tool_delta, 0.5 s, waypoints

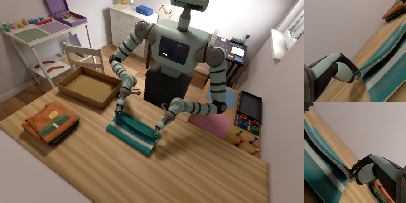R -111 723 522, -14 92 -37, -32 -40 -86, 0, tips 14 36 102, 19 48 105, 3 49 105. L 110 723 392, -24 92 -32, 55 40 73, 0, tips 12 -37 102, 14 -50 105, 3 -47 104. Base. Camera 794, 9 75 66, 99 -12 0

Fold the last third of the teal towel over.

R501484507498500500499t502519491i498485494m501494496 L502515506501500500500t503480490i503517493m501505498
